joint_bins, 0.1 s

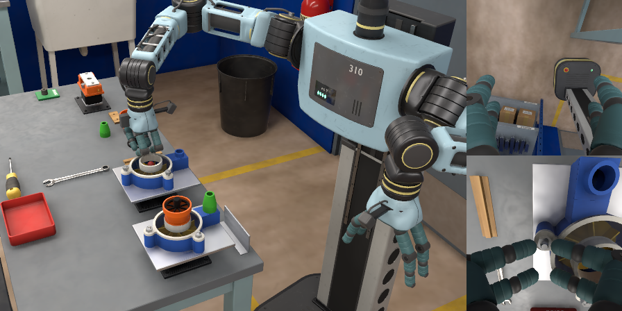R joints 106 68 -115 106 93 -79 -44, 452 -327 940, 0 0 -100, 17 99 0, 13, tips 19 -15 109, 19 14 109, -19 14 109, -19 -14 109. L joints 128 84 -116 124 -80 98 -50, 372 333 1046, 0 0 -100, 0 -100 0, 112, tips 19 66 131, 19 -66 131, -19 -66 131, -19 66 131. Torso joints 709. Base. Camera 1029 686 1682, -55 -64 -54, -77 64 3

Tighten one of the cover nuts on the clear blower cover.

128 128 128 128 128 128 129 8 128 130 128 128 126 128 128 126 128 128 130 128 128 128 128 128 128 128 128 255 128 128 128 128 128 128 128 128 128 128 128 128 128 128 128 128
